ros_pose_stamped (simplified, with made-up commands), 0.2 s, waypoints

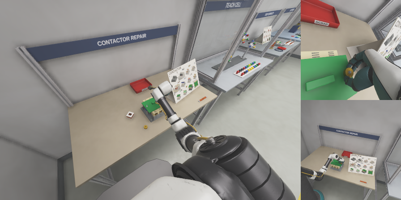R 515 -442 114, -1 0 -100, 75 -67 0, 19, tips 16 30 123, 23 66 125, 6 64 124, -10 40 58, -21 40 53. Base. Head -32 46. Camera 60 -46 709, 59 -36 -72, -52 -85 0
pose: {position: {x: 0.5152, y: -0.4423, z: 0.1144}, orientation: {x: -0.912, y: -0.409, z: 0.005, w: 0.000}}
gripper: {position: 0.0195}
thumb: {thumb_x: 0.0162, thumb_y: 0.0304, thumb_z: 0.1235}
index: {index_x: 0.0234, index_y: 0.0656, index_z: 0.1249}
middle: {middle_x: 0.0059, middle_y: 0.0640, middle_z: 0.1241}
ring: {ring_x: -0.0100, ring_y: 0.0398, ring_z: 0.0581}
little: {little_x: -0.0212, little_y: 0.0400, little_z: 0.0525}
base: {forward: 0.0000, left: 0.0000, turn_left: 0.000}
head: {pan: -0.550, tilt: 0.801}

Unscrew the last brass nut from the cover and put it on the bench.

pose: {position: {x: 0.5152, y: -0.4423, z: 0.1144}, orientation: {x: -0.784, y: -0.621, z: 0.001, w: 0.002}}
gripper: {position: 0.0055}
thumb: {thumb_x: 0.0166, thumb_y: 0.0511, thumb_z: 0.1162}
index: {index_x: 0.0224, index_y: 0.0553, index_z: 0.1218}
middle: {middle_x: 0.0059, middle_y: 0.0553, middle_z: 0.1208}
ring: {ring_x: -0.0099, ring_y: 0.0405, ring_z: 0.0568}
little: {little_x: -0.0205, little_y: 0.0399, little_z: 0.0525}
base: {forward: 0.0000, left: 0.0007, turn_left: 0.000}
